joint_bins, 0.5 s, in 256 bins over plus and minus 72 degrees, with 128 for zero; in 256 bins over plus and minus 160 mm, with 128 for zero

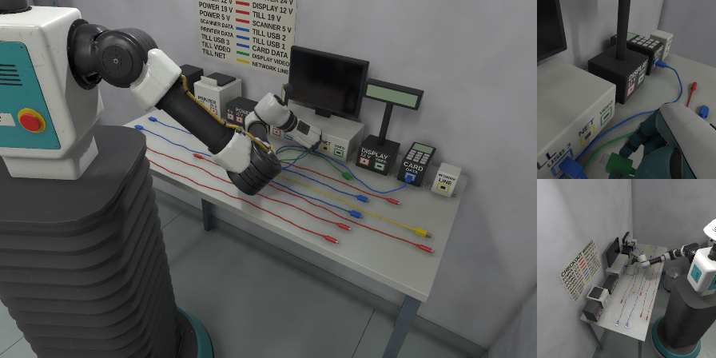R joints -11 47 99 -1 -80 131, 380 -590 73, 48 -15 -87, -30 -95 1, 8, tips 16 30 124, 15 62 126, 7 45 63, -10 43 57, -22 42 51. Torso joints 433. Base. Camera -674 -466 695, 81 1 -59, 3 -100 3

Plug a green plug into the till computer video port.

125 139 119 140 123 146 0 128 128 128 128 128 128 128 128 128 128 128 128 128 128 128 128 128 128 128
